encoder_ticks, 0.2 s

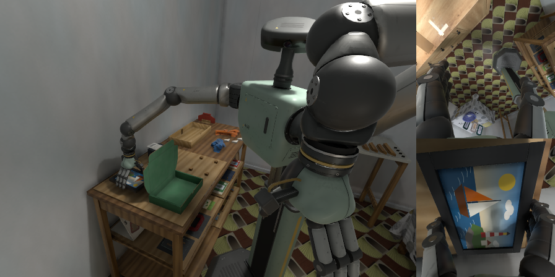R joints 84 43 -123 60 -55 13 72, 591 -440 70, 1 0 -100, 76 66 0, 126, tips 0 -84 140, 23 81 142, 0 81 142, -23 81 142. L joints 9 139 1 117 -73 48 -150, 366 445 523, 0 0 -100, 0 -100 0, 126, tips 0 76 145, 23 -74 147, 0 -74 147, -23 -74 147. Torso joints 859. Base. Camera 587 588 798, -36 -83 -43, -93 37 6
3005,2532,651,2733,1426,2198,2870,126,0,-84,140,23,81,142,0,81,142,-23,81,142,2149,3632,2058,3376,1212,2593,346,126,0,76,145,23,-74,147,0,-74,147,-23,-74,147,859,0,0,2048

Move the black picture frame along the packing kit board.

3013,2538,652,2742,1419,2196,2871,126,0,-61,148,23,69,147,0,69,147,-23,69,147,2150,3632,2057,3377,1212,2593,346,126,0,76,145,23,-74,147,0,-74,147,-23,-74,147,859,0,0,2048
